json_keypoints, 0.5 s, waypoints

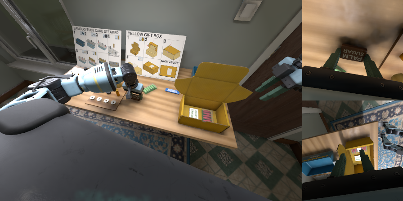R 562 -278 224, -2 15 -99, -99 -11 0, 36. L 520 280 13, 16 1 -99, -4 100 0, 59. Base. Camera 152 27 515, 58 23 -78, 37 -93 0
{"right": {"points": [564.4, -296.6, 342.9, 590.2, -275.0, 224.3, 534.4, -281.5, 224.3]}, "left": {"points": [500.4, 279.1, 131.9, 518.4, 319.3, 13.5, 521.6, 240.5, 13.5]}, "base": [0.0, 0.0, 0.000]}

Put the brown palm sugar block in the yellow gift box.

{"right": {"points": [564.8, -296.8, 342.4, 590.6, -275.3, 223.8, 534.8, -281.7, 223.8]}, "left": {"points": [489.9, 275.4, 171.6, 509.1, 310.6, 53.4, 512.3, 241.7, 53.5]}, "base": [0.0, -0.3, 0.000]}
